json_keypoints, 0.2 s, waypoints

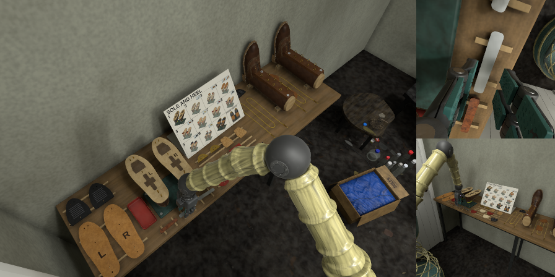R 687 57 50, -2 18 -98, -99 -12 0, 32. Base. Camera 267 175 1299, 46 -28 -84, -55 -83 -3
{"arm": {"points": [689.0, 36.0, 168.4, 712.8, 60.2, 50.4, 661.1, 54.1, 50.2]}, "base": [0.0, 0.0, 0.000]}

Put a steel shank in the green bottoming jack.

{"arm": {"points": [689.1, 35.3, 165.7, 713.1, 59.7, 47.8, 661.4, 53.6, 47.5]}}
